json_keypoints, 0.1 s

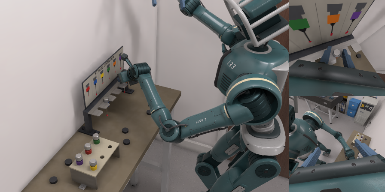R 377 -80 532, -21 77 -61, 89 41 21, 110. L 576 -121 144, 49 -60 -63, -77 -64 1, 36. Base. Camera 285 1154 982, 12 -80 -59, -99 -15 1
{"right": {"points": [402.5, -172.4, 604.3, 319.7, -106.9, 517.8, 435.1, -53.8, 545.3]}, "left": {"points": [516.9, -48.1, 218.9, 554.7, -138.3, 144.0, 597.5, -102.9, 143.6]}, "base": [0.0, 0.0, 0.000]}

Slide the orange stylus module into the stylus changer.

{"right": {"points": [402.6, -172.4, 604.2, 319.7, -106.9, 517.8, 435.2, -53.7, 545.3]}, "left": {"points": [517.4, -47.9, 218.9, 553.9, -139.0, 143.9, 598.7, -101.9, 143.3]}}
